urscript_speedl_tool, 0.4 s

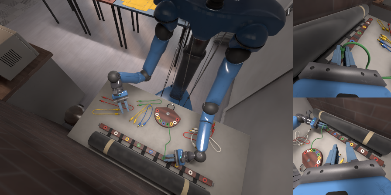R -149 808 293, 27 57 -77, -94 -1 -33, 27. L 117 1006 16, -91 42 -5, -6 -1 100, 14. Base. Camera 1080, -1 90 43, 100 1 0

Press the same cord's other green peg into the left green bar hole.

speedl(in_tool([0.000, 0.000, 0.000, 0.00, 0.00, 0.00]), a=5) # right
rq_move(183) # right
speedl(in_tool([-0.008, -0.001, 0.001, 0.00, 0.00, 0.00]), a=5) # left
rq_move(255) # left
set_base([0.000, 0.000, 0.000])
